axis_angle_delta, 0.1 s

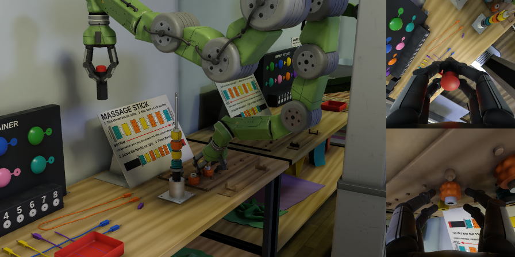R 522 -381 759, 49 -37 -79, 61 80 0, 55, tips 18 -35 147, 18 35 147, -18 34 147, -18 -35 147. L 636 87 1177, 0 0 -100, -84 -54 0, 0, tips 18 7 146, 18 -7 146, -18 -9 145, -18 6 145. Base. Camera -235 1155 1414, 45 -85 -28, -88 -47 0

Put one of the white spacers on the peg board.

right position: -0.2 0.4 2.0; rotation: -0.21 -0.77 0.60 0.4; gripper: 5.4; index: 0.0 0.0 0.0; middle: 0.0 0.0 0.0; ring: 0.0 0.1 0.0
left position: 0.0 0.0 0.0; thumb: -0.1 -0.9 -0.4; index: 0.4 1.6 -0.8; middle: 0.4 1.3 -0.6; ring: 0.4 -1.4 -0.7
base: 0.0 0.0 0.0
